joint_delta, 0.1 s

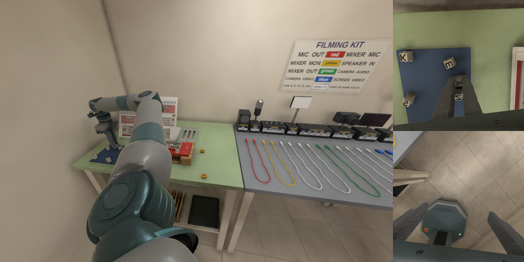R joints 117 29 -91 107 -63 95 -101, 514 -95 257, 0 0 -100, 0 -100 0, 128. L joints 109 68 86 67 79 81 14, -13 913 31, 0 0 -100, 54 84 0, 15. Torso joints 618. Base. Head 60 31. Camera 99 81 527, 43 74 -51, 86 -50 0

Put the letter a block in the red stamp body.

L514493451503509536497485 B500500500
